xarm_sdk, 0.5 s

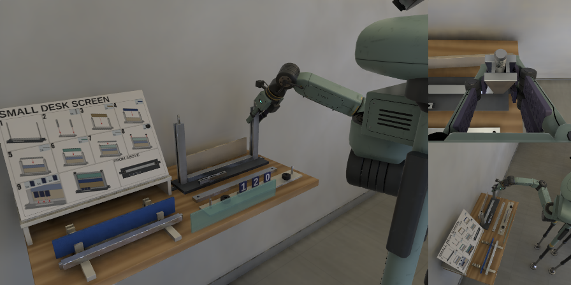R 802 -170 985, 67 -1 -74, 0 -100 1, 27. Base. Camera -51 633 1310, 77 -54 -34, -59 -81 -3
arm.set_servo_cartesian([802.5, -170.1, 985.0, 179.1, -42.4, 0.5])
arm.set_gripper_position(194)
base.move(0.0, 0.0, 0.0)

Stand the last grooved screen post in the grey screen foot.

arm.set_servo_cartesian([803.6, -171.7, 984.4, 178.1, -42.3, 1.2])
arm.set_gripper_position(358)
base.move(0.0, 0.1, 0.0)
